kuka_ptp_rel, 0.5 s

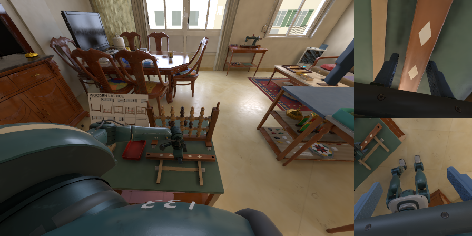R joints 152 27 -121 89 -38 97 -131, 393 -138 590, 0 0 -100, 0 -100 0, 110. L joints 43 44 -72 89 -121 66 -18, 441 223 25, 6 -11 -99, 88 48 0, 48. Torso joints 485. Base. Head 31 41. Camera 102 44 662, 65 39 -65, 52 -86 0

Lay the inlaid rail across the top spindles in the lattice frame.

L: PTP_REL {A1 0.07, A2 -0.01, A3 -0.01, A4 0.01, A5 0.10, A6 0.11, A7 -0.03}
L: GRIP(10.2)
